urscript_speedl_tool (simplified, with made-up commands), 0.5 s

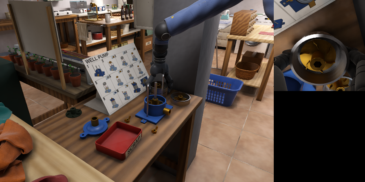R 123 522 1015, 0 100 0, 91 0 42, 98, tips 0 -64 177, 15 57 178, -15 57 178. Base. Camera 554, 0 46 89, 100 1 0

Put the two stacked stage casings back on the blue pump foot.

speedl(in_tool([-0.019, -0.012, -0.204, 0.00, 0.00, 0.10]), a=5)
rq_move(115)
set_thumb([0.000, 0.000, 0.000])
set_index([0.000, 0.000, 0.000])
set_middle([0.000, 0.000, 0.000])
set_base([0.000, 0.000, 0.000])
